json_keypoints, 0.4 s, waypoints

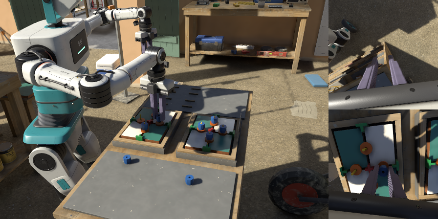R 468 -147 75, 0 0 -100, 86 -51 0, 24. L 377 411 126, 0 0 -100, 60 80 0, 29. Camera 556 -1146 659, -6 87 -48, 100 4 -4
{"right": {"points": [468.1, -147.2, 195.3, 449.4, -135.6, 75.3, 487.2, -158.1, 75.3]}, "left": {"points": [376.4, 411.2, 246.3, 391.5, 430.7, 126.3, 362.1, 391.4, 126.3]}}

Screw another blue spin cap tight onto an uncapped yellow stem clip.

{"right": {"points": [467.8, -146.9, 195.0, 466.9, -136.8, 75.0, 469.5, -156.7, 75.0]}, "left": {"points": [376.6, 411.0, 246.3, 391.6, 430.6, 126.3, 362.2, 391.2, 126.3]}}
